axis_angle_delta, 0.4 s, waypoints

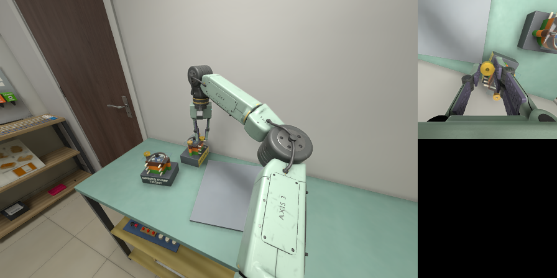R 730 264 1004, 0 0 -100, -35 94 0, 26. Base. Camera 239 34 1313, 79 32 -52, 37 -93 0

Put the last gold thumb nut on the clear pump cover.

position: -5.2 5.7 5.9; rotation: 0.00 0.00 1.00 20.0; gripper: 1.6
